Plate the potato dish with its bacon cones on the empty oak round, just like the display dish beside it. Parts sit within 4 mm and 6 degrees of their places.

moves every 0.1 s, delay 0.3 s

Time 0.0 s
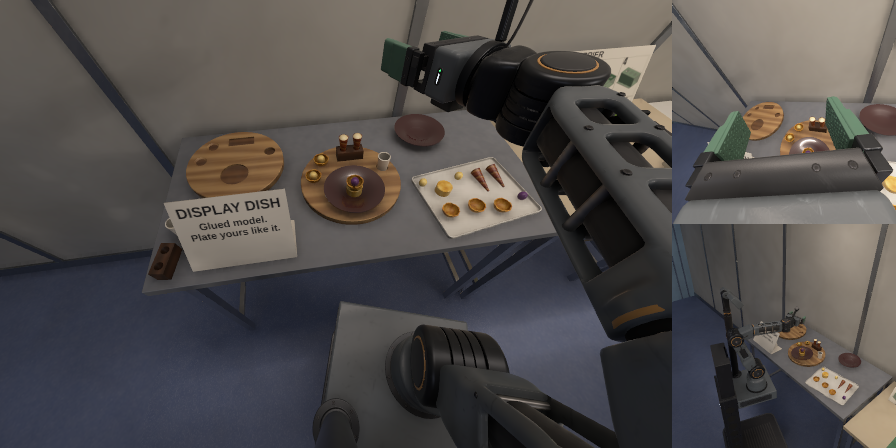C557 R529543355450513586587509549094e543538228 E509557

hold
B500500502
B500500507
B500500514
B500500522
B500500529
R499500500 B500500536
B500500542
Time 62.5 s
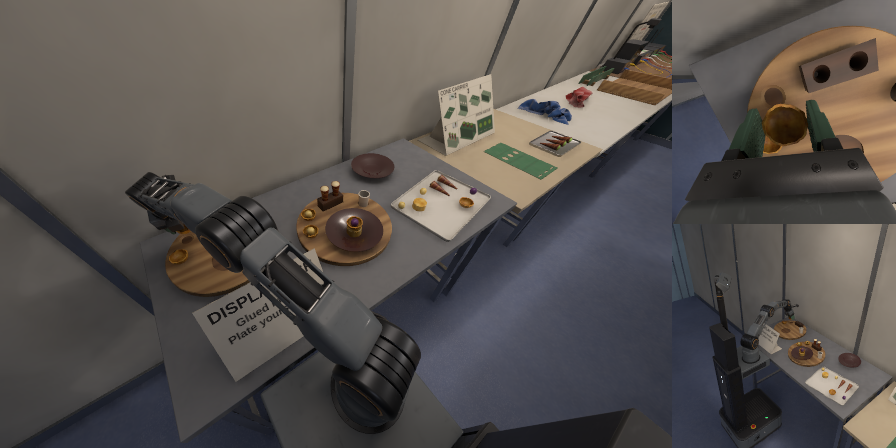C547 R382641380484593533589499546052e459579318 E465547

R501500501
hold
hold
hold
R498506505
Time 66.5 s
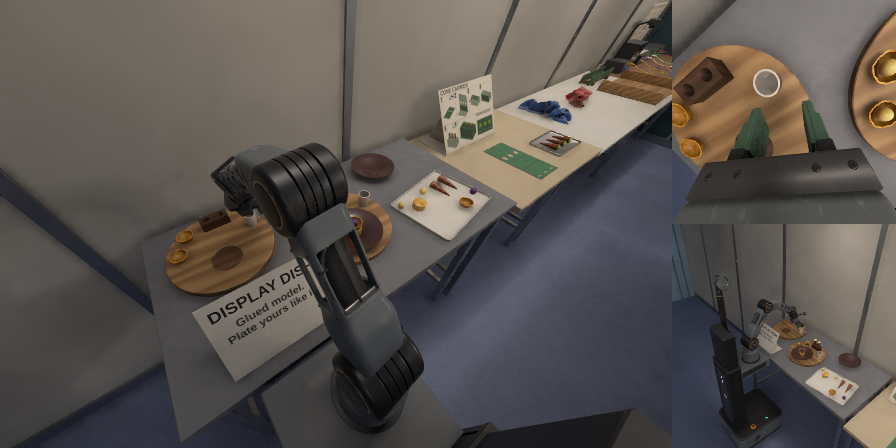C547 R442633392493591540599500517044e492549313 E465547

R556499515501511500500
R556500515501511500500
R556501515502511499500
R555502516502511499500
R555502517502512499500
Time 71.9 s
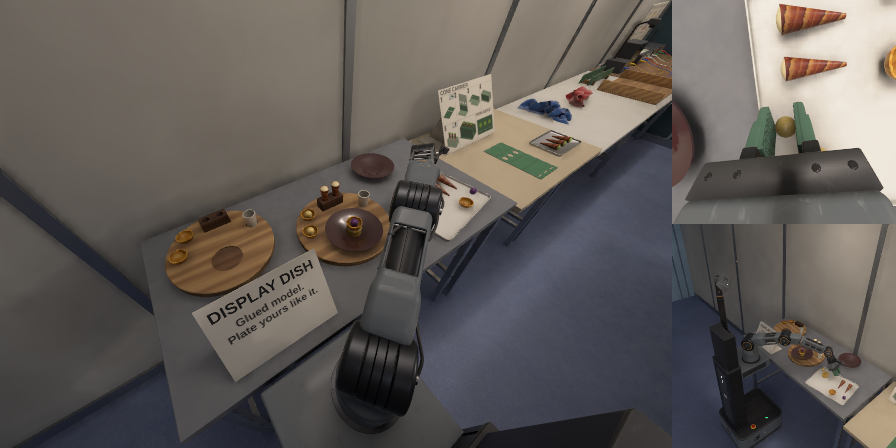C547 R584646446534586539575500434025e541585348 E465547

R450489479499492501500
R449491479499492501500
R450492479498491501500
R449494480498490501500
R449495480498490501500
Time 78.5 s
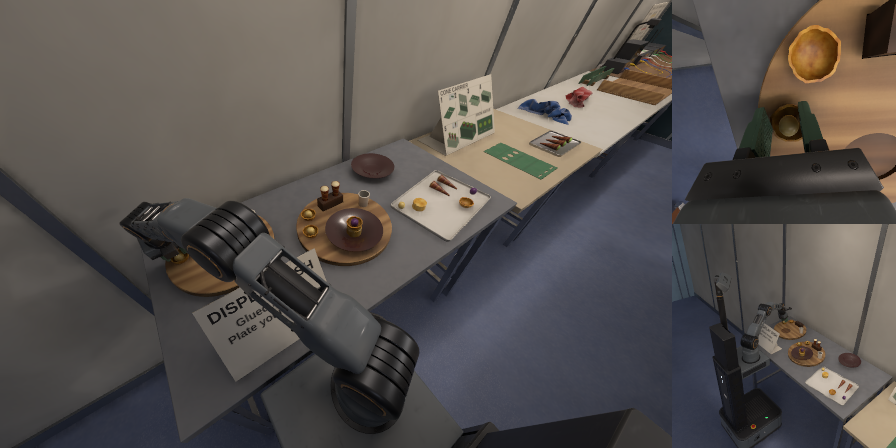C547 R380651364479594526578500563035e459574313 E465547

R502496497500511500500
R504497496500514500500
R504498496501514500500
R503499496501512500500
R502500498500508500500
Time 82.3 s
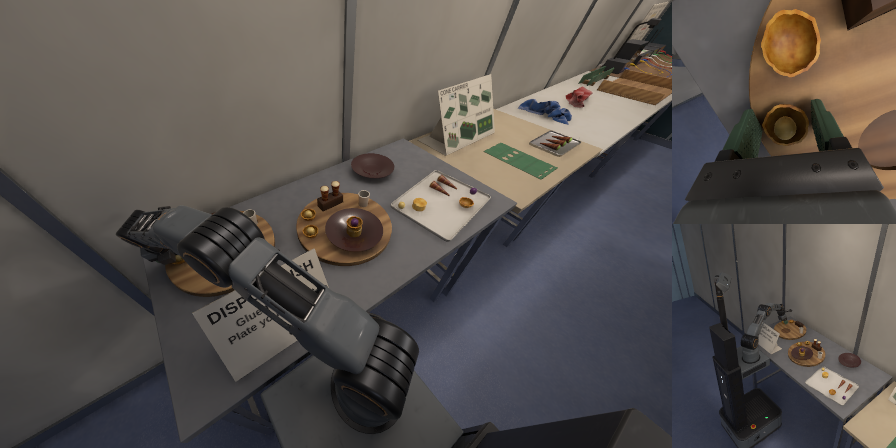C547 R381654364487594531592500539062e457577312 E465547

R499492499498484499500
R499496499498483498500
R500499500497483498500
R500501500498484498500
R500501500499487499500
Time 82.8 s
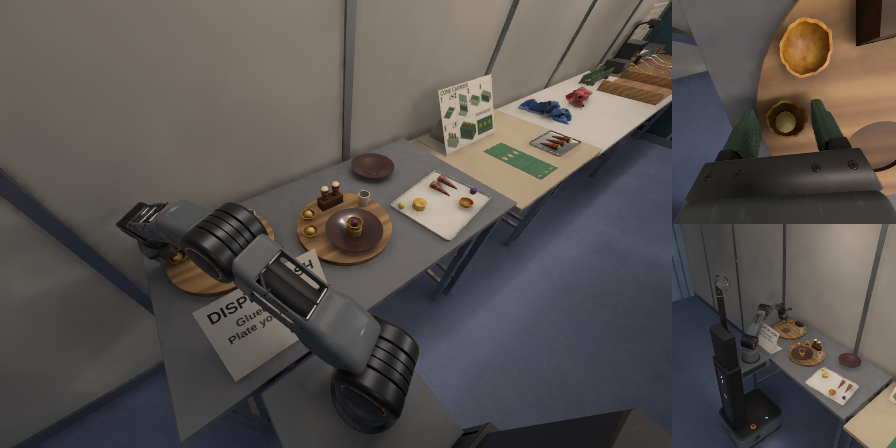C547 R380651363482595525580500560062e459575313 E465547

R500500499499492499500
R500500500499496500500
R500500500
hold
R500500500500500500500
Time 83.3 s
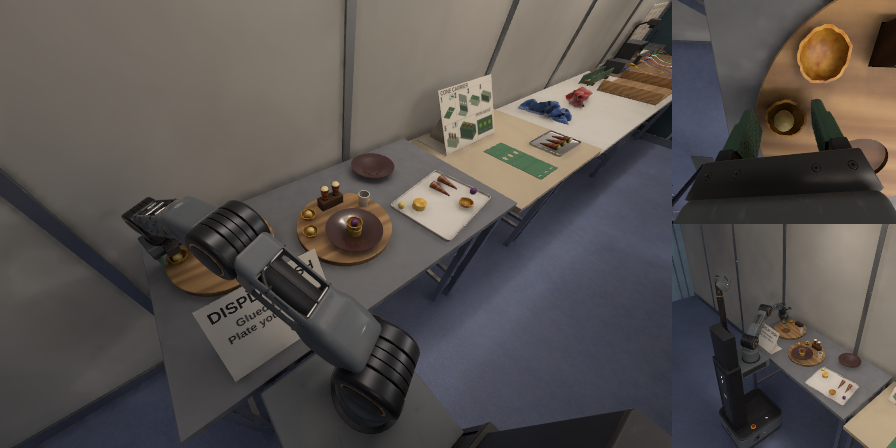C547 R380651363479596518566500575062e460575314 E465547

R500500500
hold
hold
R500500500500500500460
hold
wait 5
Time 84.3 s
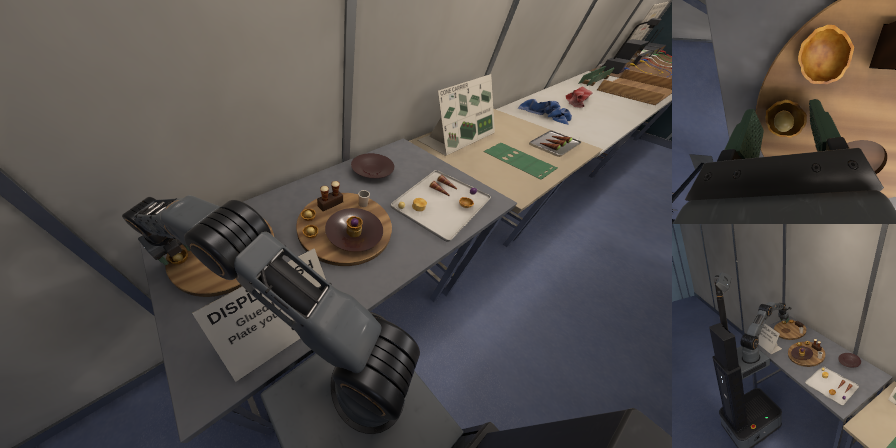C547 R380651363479596518566500575050e460575314 E465547

hold
hold
hold
hold
hold
R500500500500500500512
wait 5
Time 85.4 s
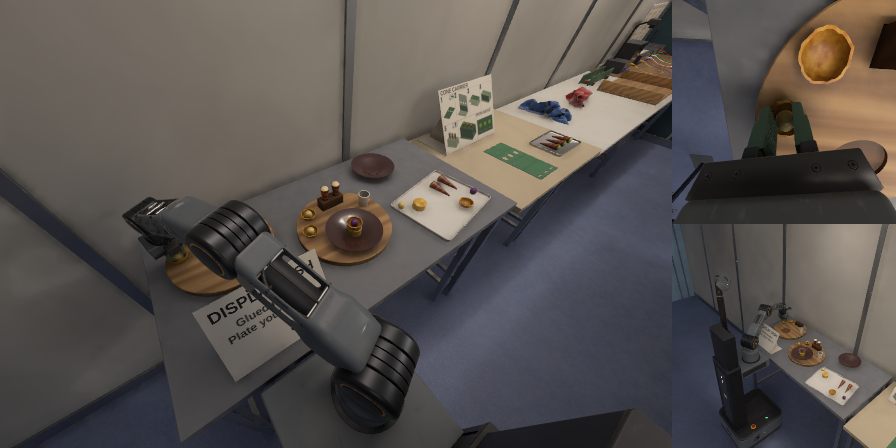C547 R380651363479596518566500575022e460575314 E465547

hold
hold
R501488499
R504476499
R515468503500502500503
R528467508500504500500
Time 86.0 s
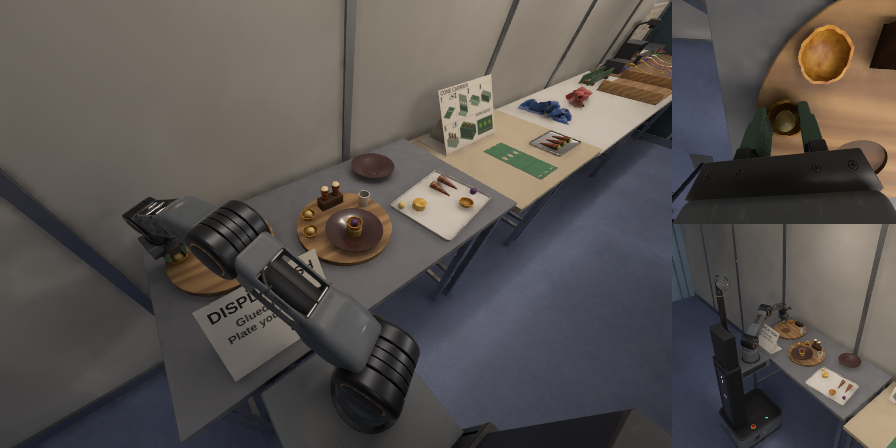C547 R380651363479596518566500575034e460574314 E465547

R540473513500506500500
R548481515500507500500
R552488518500509500500
R553491519501510500500
R554493518501510500500
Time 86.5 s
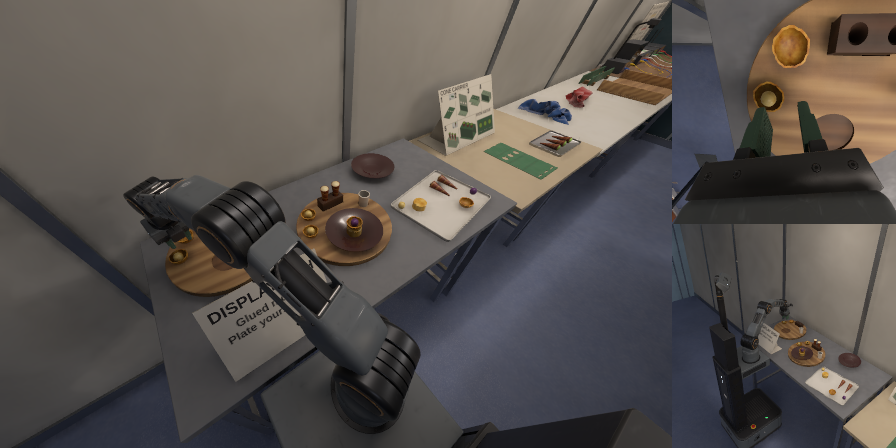C547 R394636367480596520571500570037e472560312 E465547

R554494518501510500500
R554495519501511500500
R553497519500512500500
R553498518500512500500
R554498519501512500500
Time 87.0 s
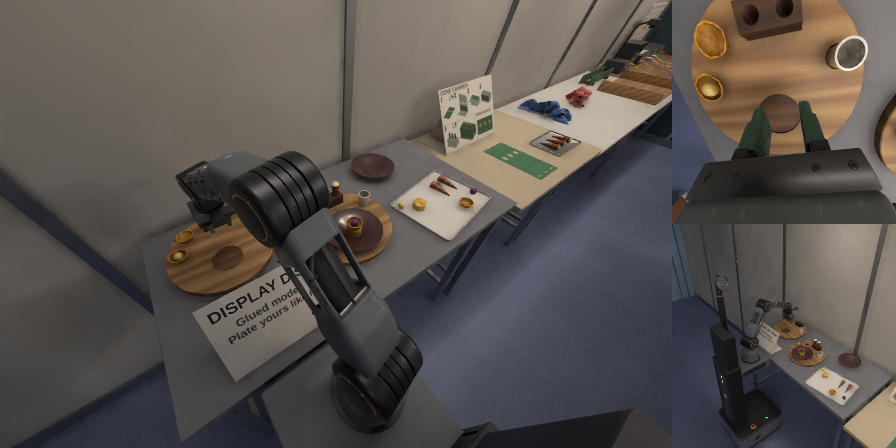C547 R422631377483595525583500556037e488549310 E465547

R554499519501513500500
R554500519501514500500
R554501518501514500500
R554502518501513499500
R553502519501513499500
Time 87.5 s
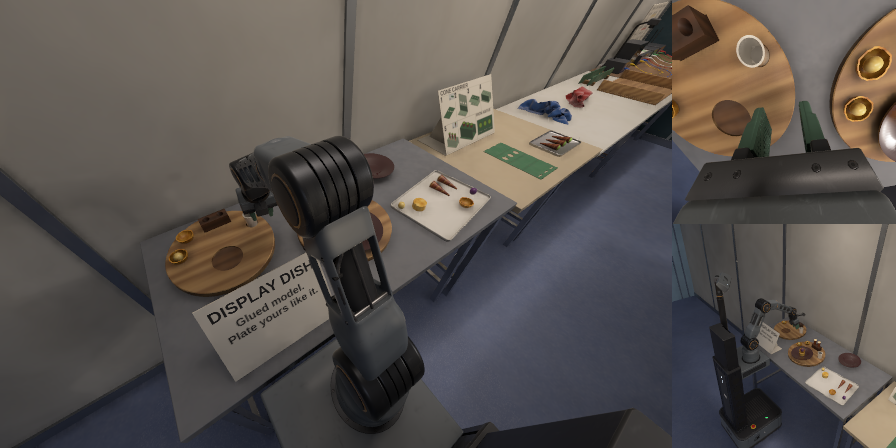C547 R451630387488595529593501536037e499544309 E465547

R553503519501514500500
R554503519502514500500
R554504519502513499500
R554505519501513499500
R554505519501513500500
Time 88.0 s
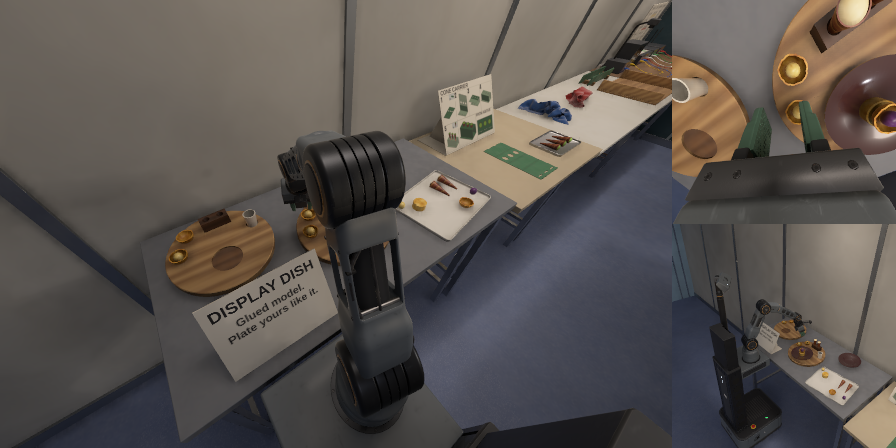C547 R480632396496594533599501511037e508543311 E465547

R554506518501513500500
R553506518501513499500
R553508519501512499500
R553508519501511499500
R553509519501511499500
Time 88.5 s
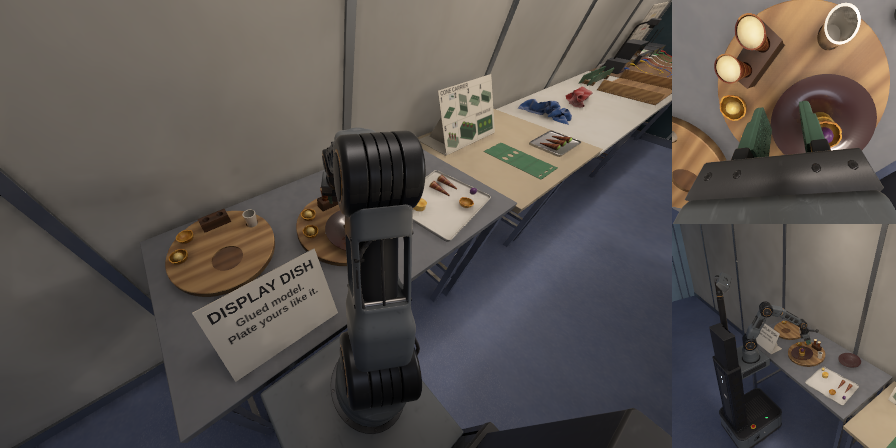C547 R509634406504594535599501487037e515546317 E465547

R553510519501511499500
R553512519501510499500
R552513519501509499500
R550514519501508500500
R547516518501507500500
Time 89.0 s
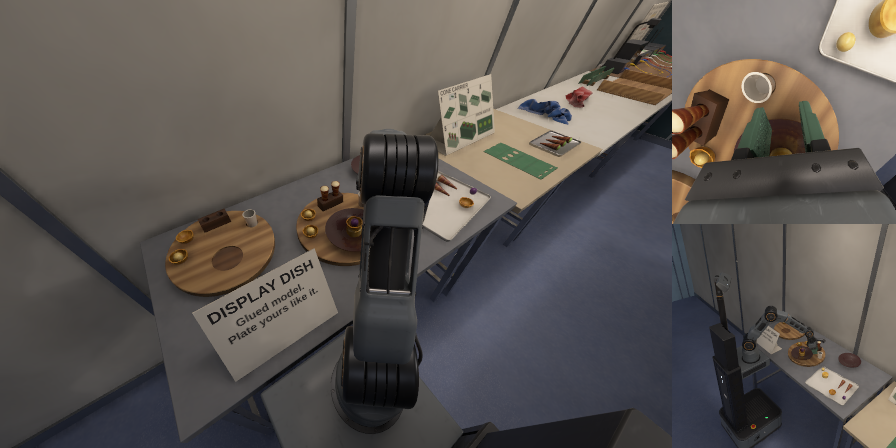C547 R537639416512593534594500467037e525552327 E465547

R537517514501505499500
R524516510501503499500
R511509506
hold
R500500501
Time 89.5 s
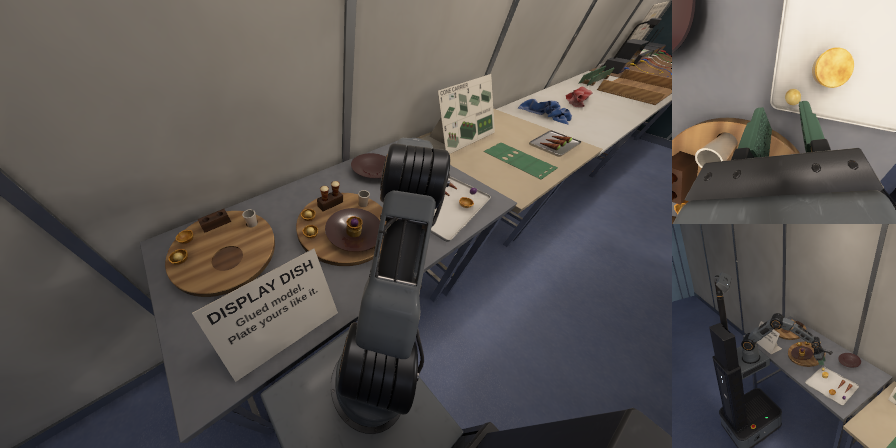C547 R561647425516593533590500456037e534562336 E465547

hold
hold
hold
R500507501
R501515502
R502518504
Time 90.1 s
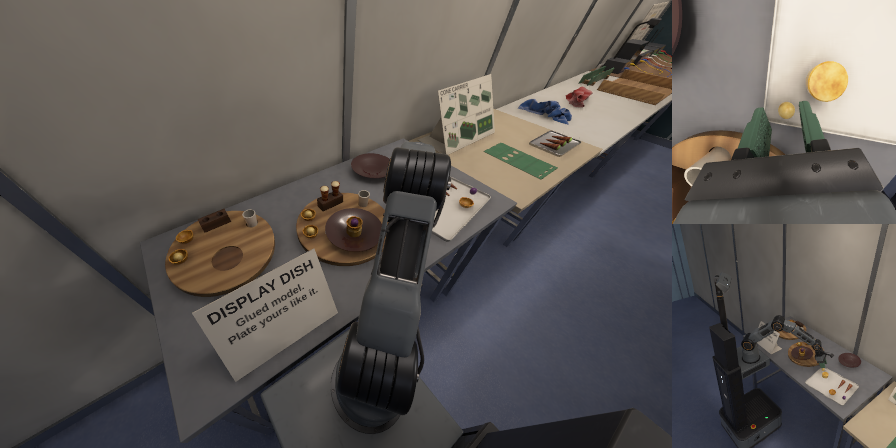C547 R563649426517593534589500455037e534563337 E465547

R502517504500501500500
R502514504
R501512503
R501506501
hold
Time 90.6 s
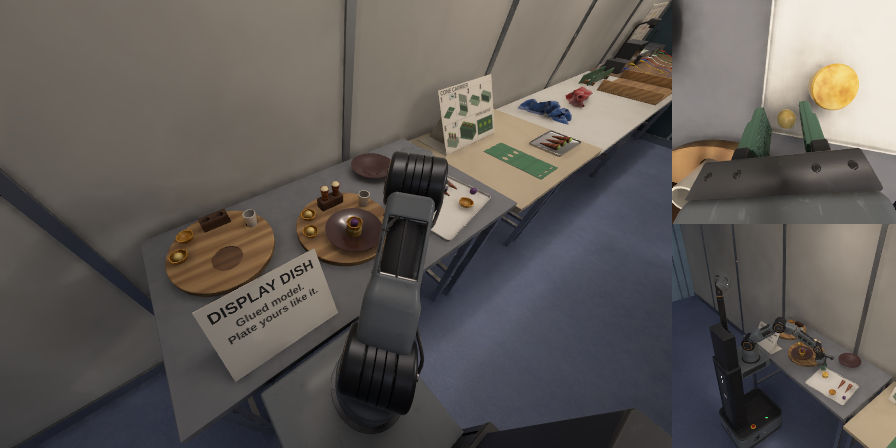C547 R563656427517593534589500454037e535568340 E465547

hold
hold
hold
R500500500500500500486
hold
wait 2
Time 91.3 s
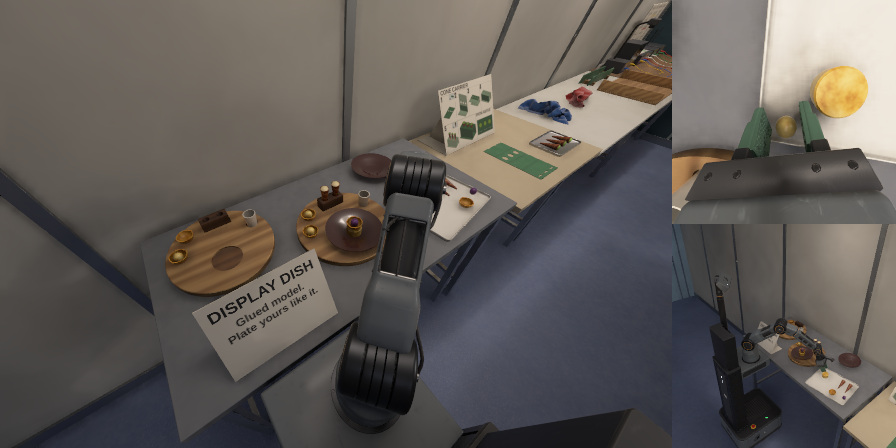C547 R564658428517593534589500454037e536569341 E465547

hold
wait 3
R500489501
R498477499500499500500
R488467493500497500500
R476465486500496500500
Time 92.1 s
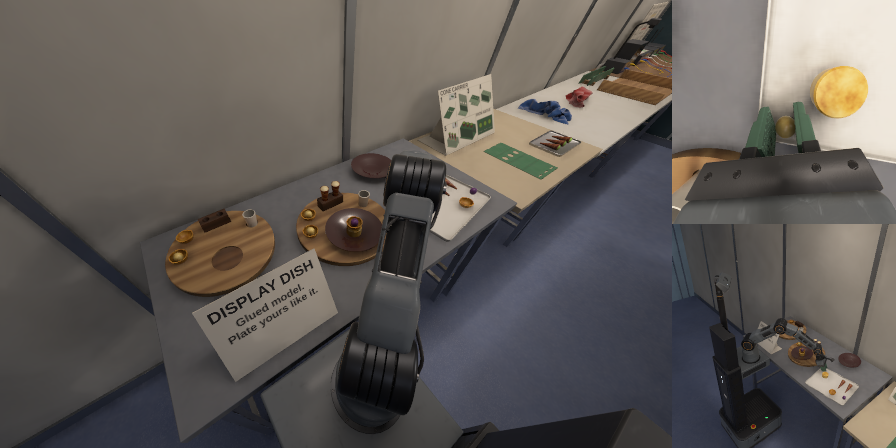C547 R564658428517593534589500454025e536569341 E465547

R463471481500494500500
R455479479500493500500
R451485479499492500500
R450488479499491500500
R449491480499491500500
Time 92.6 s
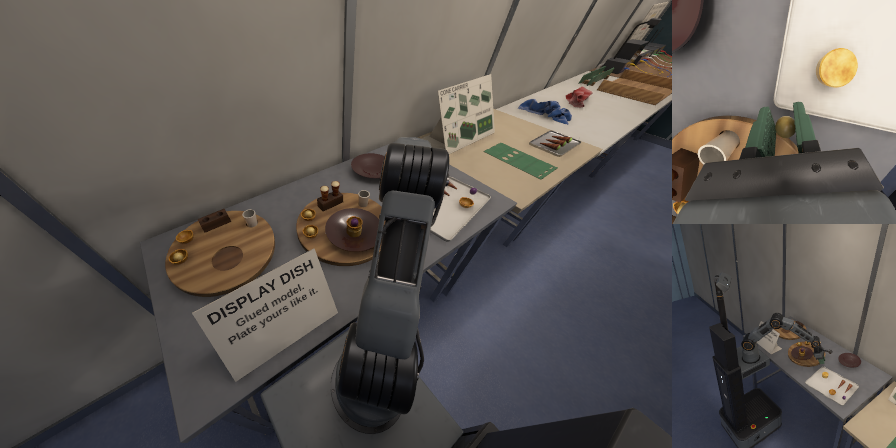C547 R552642422515592535592500461025e528555330 E465547

R448492480499490501500
R447493481499489501500
R447494481500489500500
R446495482500489500500
R446496482499488501500
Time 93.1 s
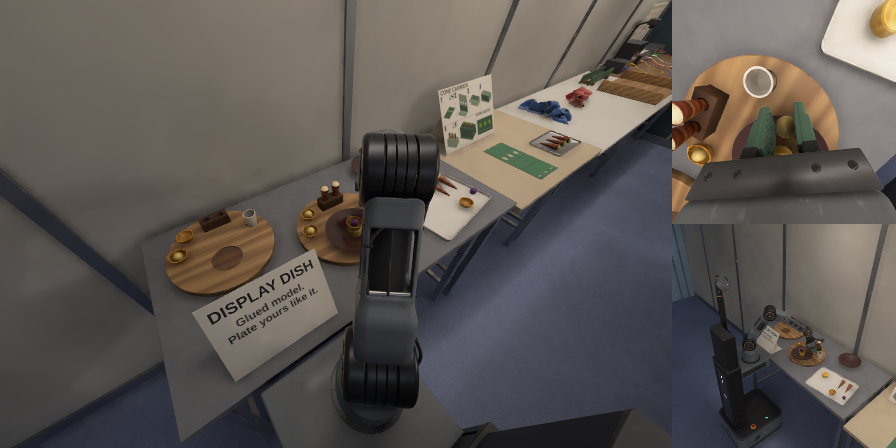C547 R525636411509593536597500477025e518547319 E465547

R446496483499488501500
R446496484499488500500
R445497484499487500500
R445498484499487501500
R445498485500487501500
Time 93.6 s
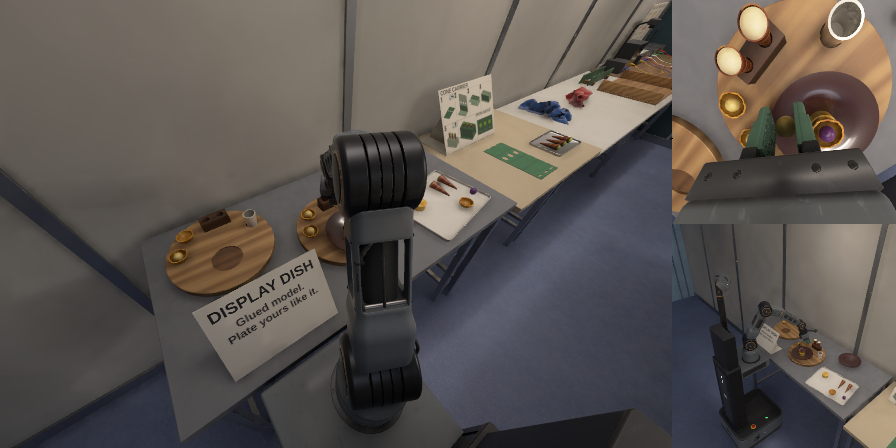C547 R496634401501593537600500498025e510543312 E465547

R444498486500487500500
R444499487499487500500
R445499488499488501500
R445500488500488501500
R444500488500487500500
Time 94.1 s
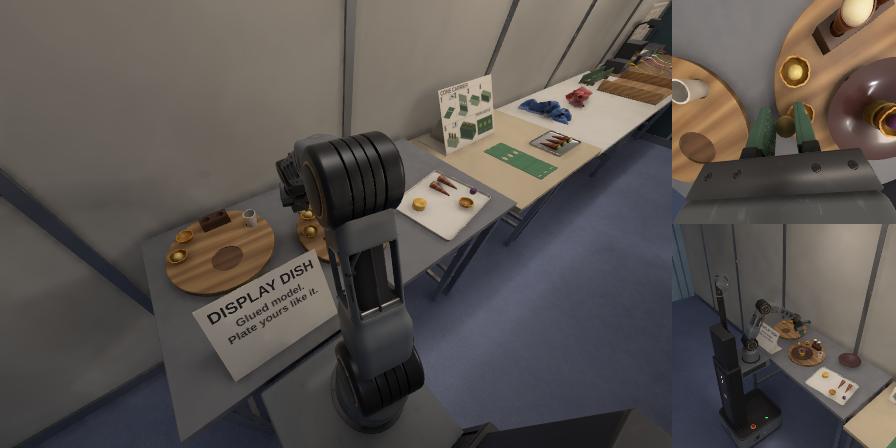C547 R467632393493593536598499522025e502544310 E465547

R444501489500488500500
R444501490499488501500
R444501490499489501500
R445501491500489500500
R444502492500490500500
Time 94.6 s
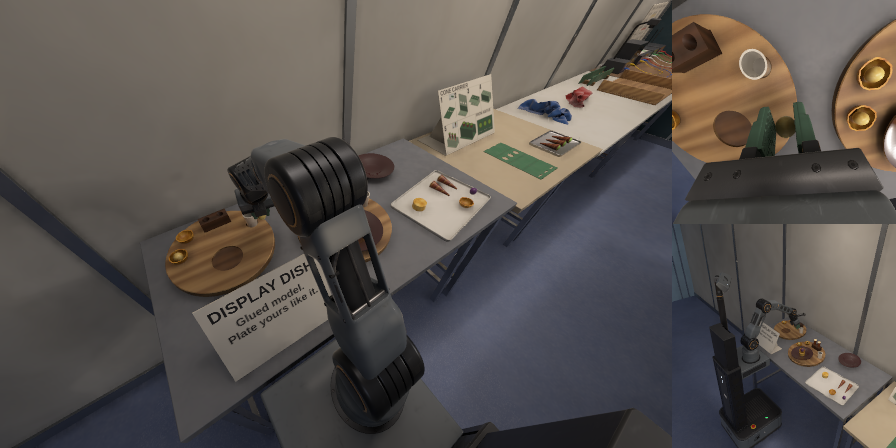C547 R438632386485593533590499543025e491548312 E465547

R444503493500490501500
R445504493500491501500
R445504494500491500500
R446505495500492500500
R449507496500493501500
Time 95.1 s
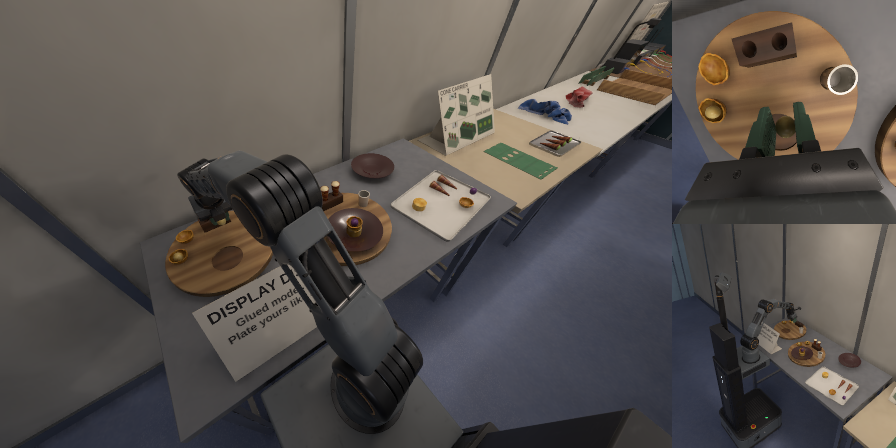C547 R408633382479593529580500559025e476559316 E465547

R459509499500495501500
R471510501500497500500
R486507502
R496502501
R500499501500500501500
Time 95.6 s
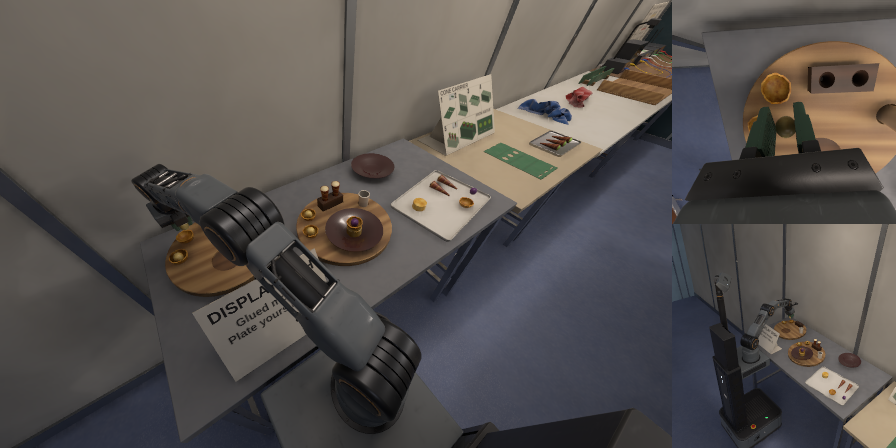C547 R382637380476594526573500569025e462577319 E465547

hold
hold
hold
hold
R497506504
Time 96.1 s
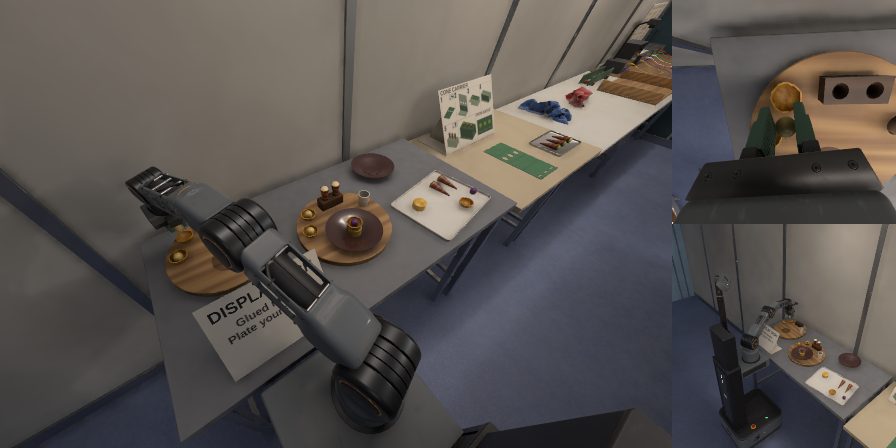C547 R380638380476594525572500569025e461579320 E465547

R493513508
R492521509
R493523508
R495519505
R497513503
R499510501
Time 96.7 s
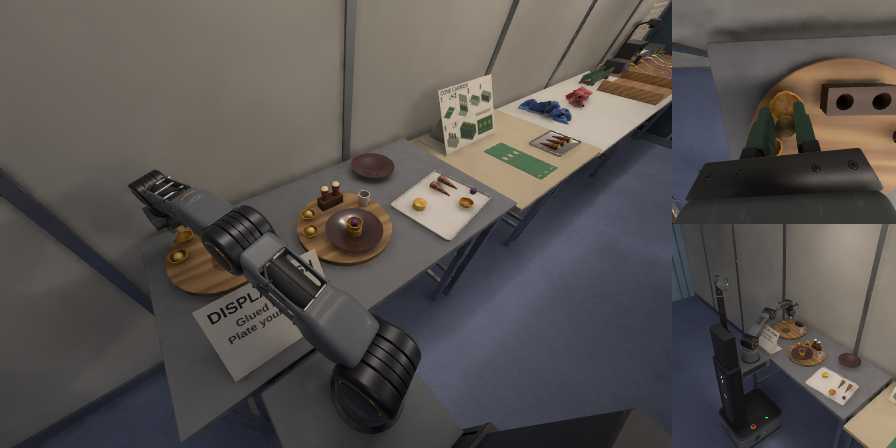C547 R377644383476594525572500569025e458589322 E465547

R500509500
hold
R500501500
hold
hold
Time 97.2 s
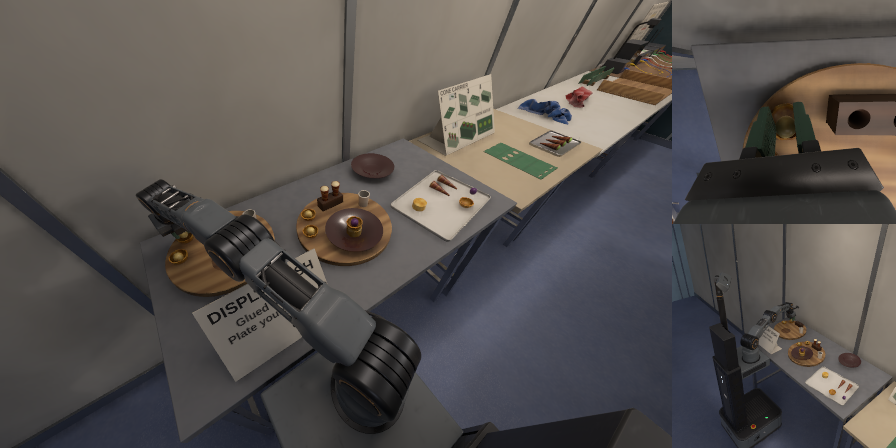C547 R376651384476594525572500569025e457592323 E465547

R500500500500500500506
hold
hold
hold
hold
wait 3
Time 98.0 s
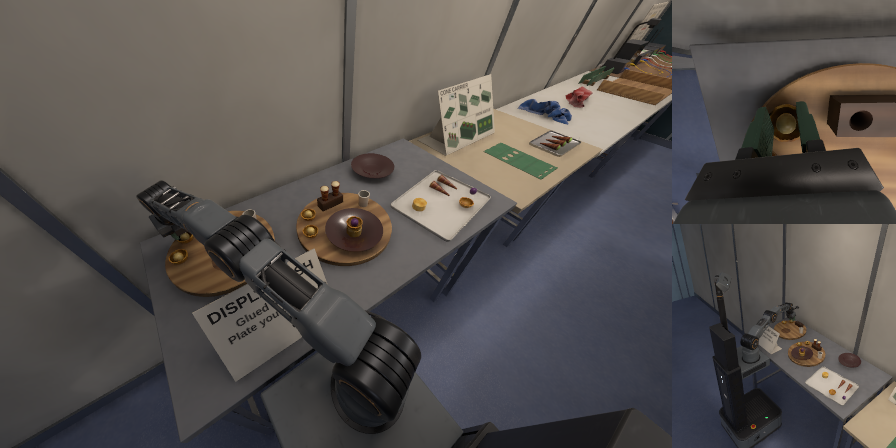C547 R376651384476594525572500569031e457592323 E465547

R501488499501500501500
R502475498501500502500
R503459496499503505500
R504451496496507508500
R508449496491514512500
R512453495486519514500
R516459495483522515500
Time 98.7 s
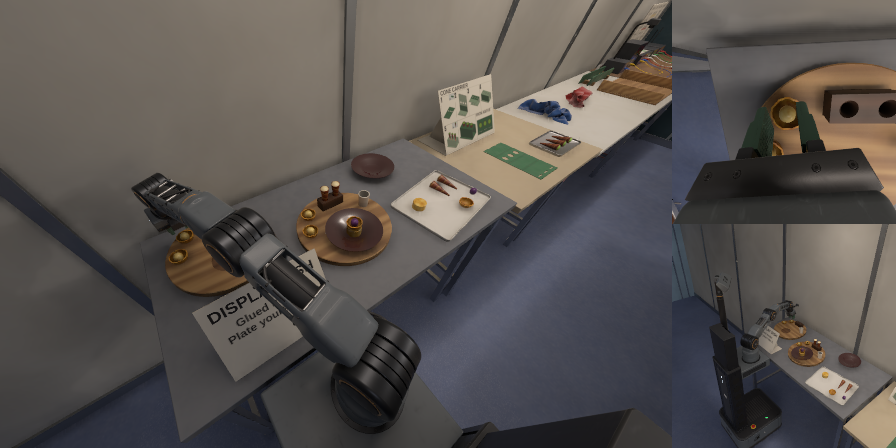C547 R377638383471592526574504567031e461581321 E465547

R518466495481523514500
R521472495480523512500
R522476495479522511500
R524479495479522511500
R525482495479523510500
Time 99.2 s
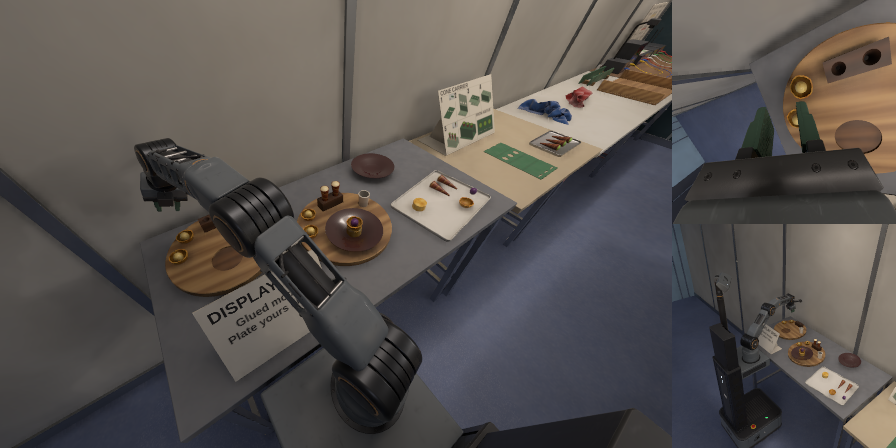C547 R385616380456588514587539529031e473564319 E465547

R526484495479523509500
R527486495478522509500
R528488496478522508500
R529490496478522508500
R530491496479522508500
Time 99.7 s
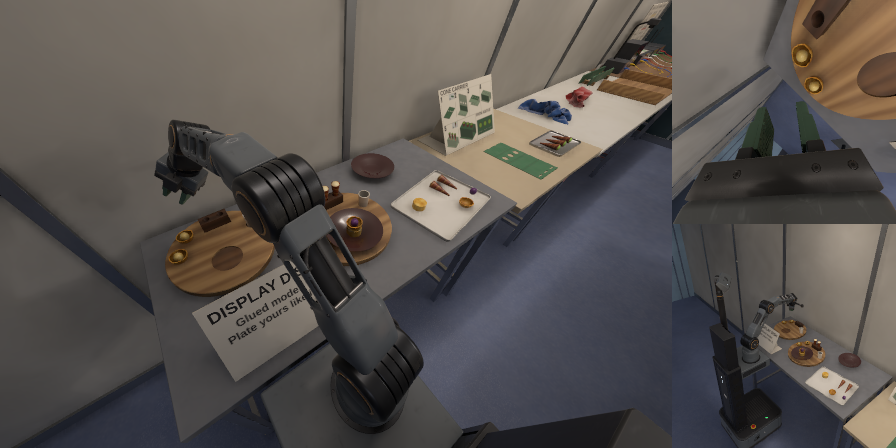C547 R398606378442582502578556473031e486553315 E465547

R532491496479522507500
R534492496479523507500
R535493495480522507500
R532493496484518506500
R525493497489513504500
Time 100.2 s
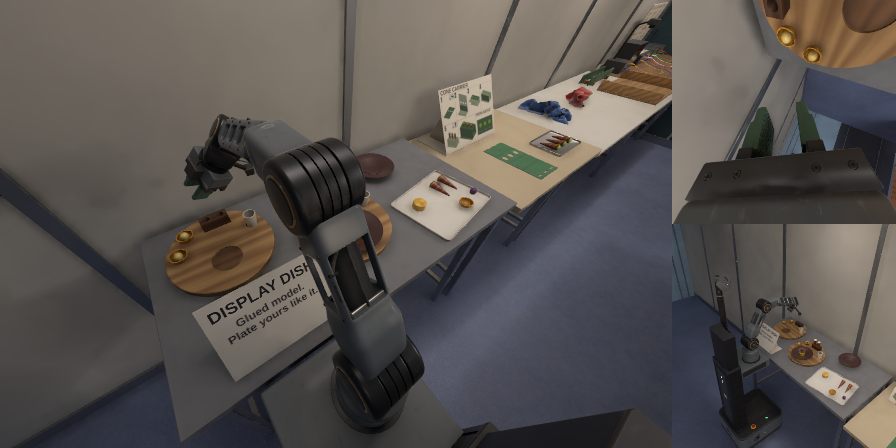C547 R414601375430572498548545425031e498544308 E465547

R514496498494507502500
hold
hold
hold
hold
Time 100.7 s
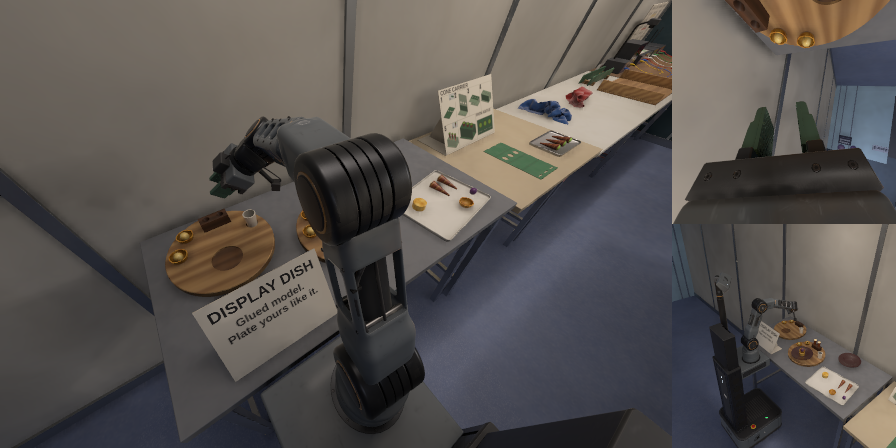C547 R427598374424565502523530407031e505541303 E465547

B495500495
B486500487
B475500478
R502499500 B466501469
B457502460
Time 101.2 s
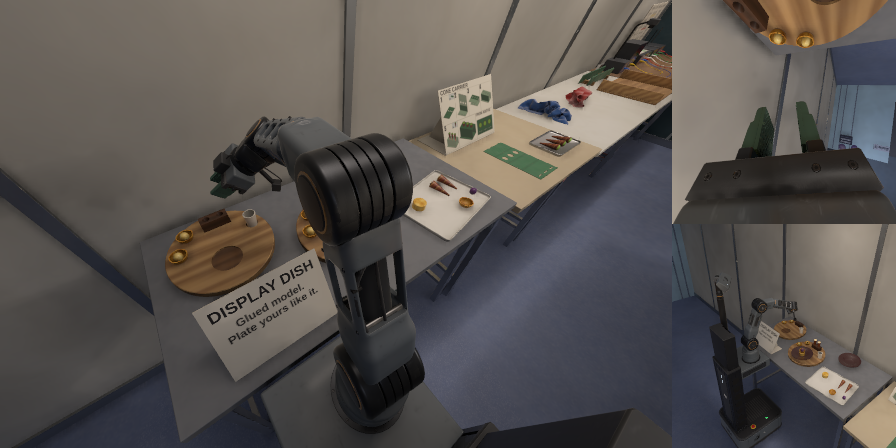C547 R427598373425566502524529407031e506541301 E465547

B450502454
B443503450
B438503445
R501500500 B433504441
B431504440
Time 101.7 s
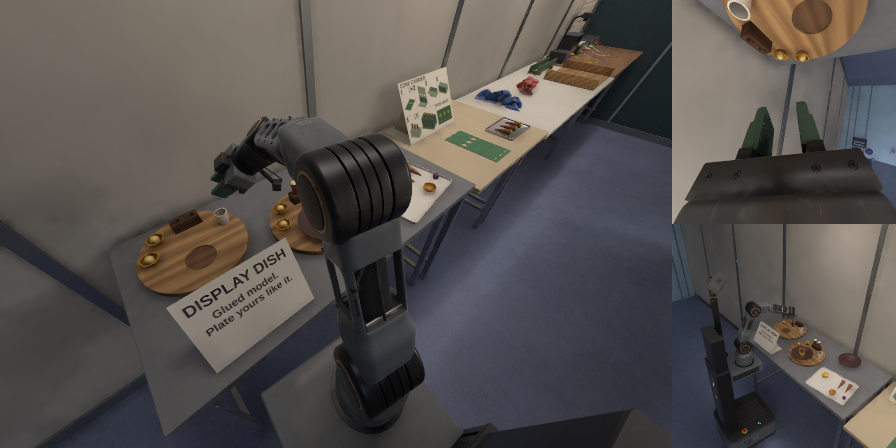C547 R427598374425566502524530407031e507541300 E465547

B431504438
R500500500 B432504440
B434504442
B437503446
B443503451
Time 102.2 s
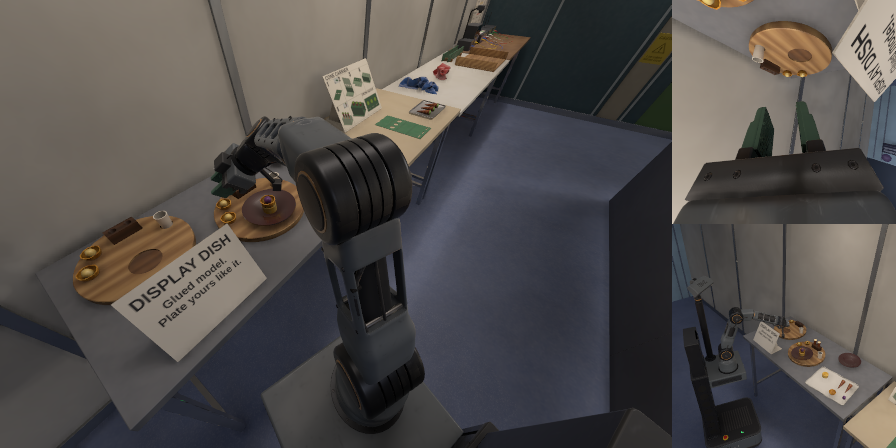C547 R427598374425566502524530407031e508541300 E465547

B450502455
B458502462
B466501471
R499500500 B476501480
R498500500 B486501489
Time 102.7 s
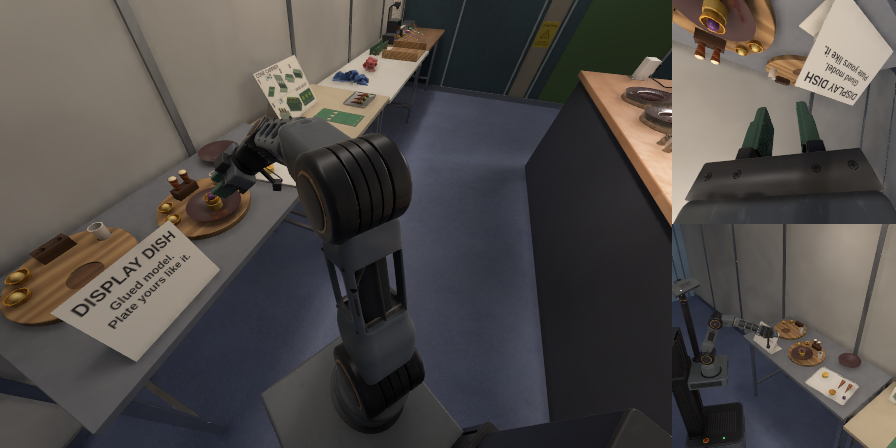C547 R427598374425566502524530407031e506541302 E465547

R498501500 B497501494
B508500490
B519500477
B529499462
R500501502 B539499449
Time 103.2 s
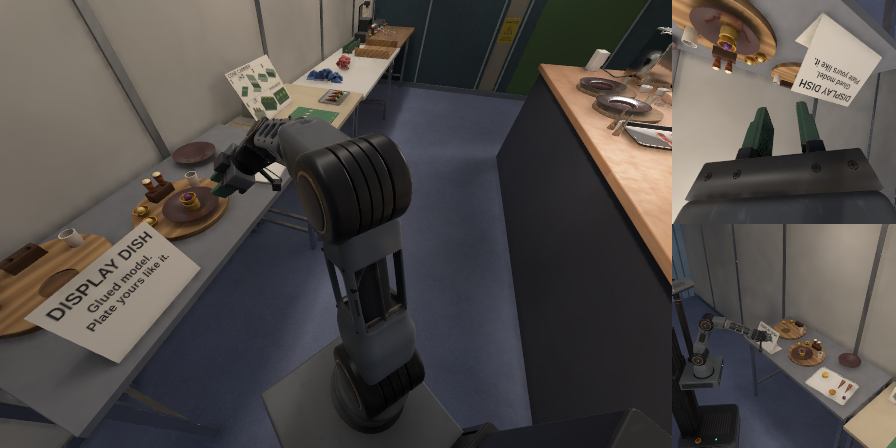C547 R427598374425566502524530407031e504541304 E465547

B547498439
R500500502 B555497432
R501500502 B560496425
B564495422
B566495420
